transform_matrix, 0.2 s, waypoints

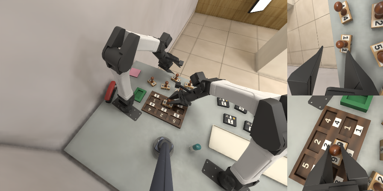R 218 106 876, -41 55 -72, 75 66 8, 22. L 424 178 912, 45 -44 -78, -81 18 -56, 51. Camera -106 41 1430, 41 31 -86, 60 -80 0
right matrix: -0.520 0.747 -0.413 0.218 0.510 0.660 0.551 0.106 0.685 0.076 -0.725 0.876; gripper: 0.022
left matrix: -0.383 -0.808 0.448 0.424 -0.882 0.175 -0.438 0.178 0.275 -0.563 -0.779 0.912; gripper: 0.051

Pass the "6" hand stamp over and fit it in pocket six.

right matrix: -0.505 0.749 -0.429 0.219 0.513 0.660 0.549 0.110 0.694 0.057 -0.718 0.877; gripper: 0.012
left matrix: -0.383 -0.808 0.448 0.424 -0.882 0.175 -0.438 0.178 0.276 -0.563 -0.779 0.912
